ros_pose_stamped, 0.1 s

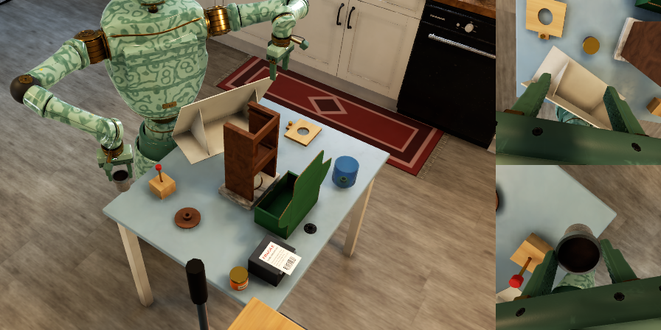R 481 -270 170, -1 0 -100, -17 -98 0, 57. L 384 368 365, 0 -1 -100, 53 -85 1, 71. Base. Camera 1701 -325 1402, -64 28 -72, 39 92 1
right_pose: {position: {x: 0.4812, y: -0.2699, z: 0.1699}, orientation: {x: -0.996, y: 0.087, z: 0.007, w: 0.001}}
right_gripper: {position: 0.0574}
left_pose: {position: {x: 0.3837, y: 0.3677, z: 0.3655}, orientation: {x: 0.962, y: 0.274, z: 0.001, w: 0.003}}
left_gripper: {position: 0.0709}
base: {forward: 0.0000, left: 0.0000, turn_left: 0.000}

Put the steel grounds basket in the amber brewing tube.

right_pose: {position: {x: 0.4814, y: -0.2696, z: 0.1751}, orientation: {x: -0.996, y: 0.087, z: 0.008, w: 0.001}}
right_gripper: {position: 0.0474}
left_pose: {position: {x: 0.3841, y: 0.3677, z: 0.3654}, orientation: {x: 0.962, y: 0.274, z: 0.000, w: 0.003}}
base: {forward: 0.0000, left: 0.0001, turn_left: 0.000}
